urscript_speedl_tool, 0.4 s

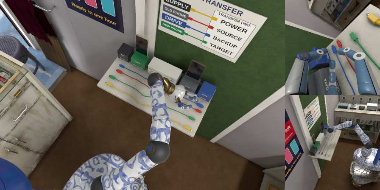R 265 1027 429, 79 58 -17, -57 81 13, 34, tips 0 -25 146, 22 12 147, -22 12 147. Base. Camera 1089, 1 91 41, 100 -1 0

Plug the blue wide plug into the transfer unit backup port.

speedl(in_tool([-0.001, 0.011, 0.008, 0.00, 0.00, 0.00]), a=5)
rq_move(195)
set_thumb([0.000, 0.000, 0.000])
set_index([0.000, 0.000, 0.000])
set_middle([0.000, 0.000, 0.000])
set_base([0.000, 0.000, 0.000])
